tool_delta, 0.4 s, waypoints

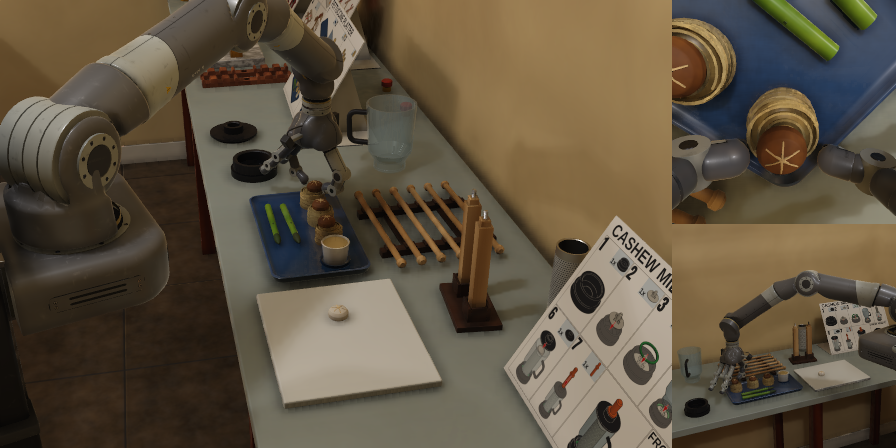R -41 823 1642, -2 100 3, -75 -3 66, 45, tips 0 -35 158, 30 122 159, 0 33 160, -30 124 157. Base. Camera 1672, 0 49 87, 100 0 0

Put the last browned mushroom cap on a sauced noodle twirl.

R500500494500500500501t500500500i500503498m500500500r500501499 B500500500
